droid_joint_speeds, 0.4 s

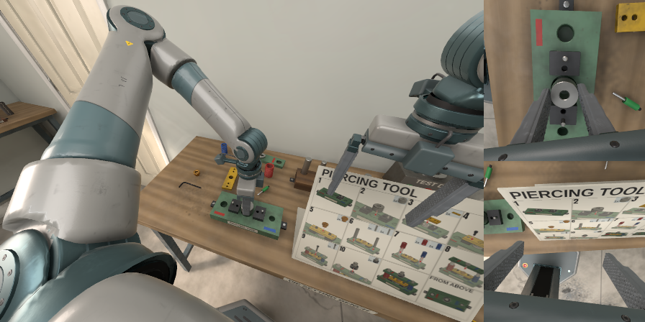R joints 110 28 -78 123 -63 98 -81, 420 -81 1142, 0 0 -100, 0 -100 0, 128. L joints -57 145 45 139 91 -55 25, 413 192 927, 0 0 -100, 93 38 0, 43. Torso joints 687. Base. Head 31 41. Camera 128 44 1420, 64 38 -66, 51 -86 0

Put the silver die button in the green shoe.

[0.00, 0.00, 0.00, 0.00, 0.00, 0.00, 0.00, 0.00, -0.08, 0.04, -0.04, 0.00, -0.15, 0.03, 0.10, 0.74, 0.000, 0.000, 0.000, 0.000, 0.00, 0.00]
